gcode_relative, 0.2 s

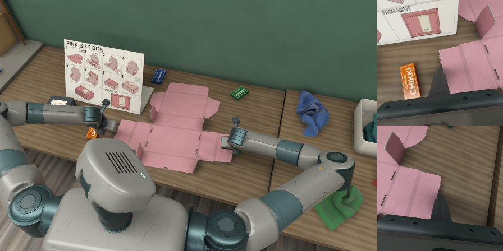R 617 -263 796, 42 0 -91, 3 -100 2, 0. L 639 307 796, 42 -3 -91, -12 -99 -2, 0. Base. Camera -182 -219 1972, 60 12 -79, 16 -99 -3

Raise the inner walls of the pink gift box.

T1 G91 G1 X-0.4 Y1.0 Z2.0 A5.1 B-2.4 C-0.2 S0.2
T2 G91 G1 X0.1 Y-0.7 Z2.5 A-5.2 B-2.0 C0.0 S0.2
